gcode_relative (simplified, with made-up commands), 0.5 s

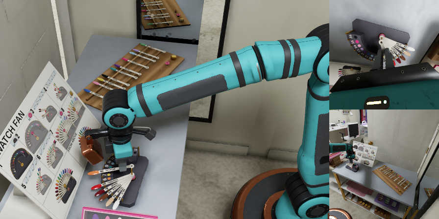R 704 -14 847, 0 0 -100, -14 99 0, 8. Camera 697 738 1729, -11 -74 -66, -99 12 3

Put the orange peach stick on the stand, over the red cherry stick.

G91 G1 X-0.1 Y-0.8 Z-3.5 A0.0 B0.0 C0.0 S0.0
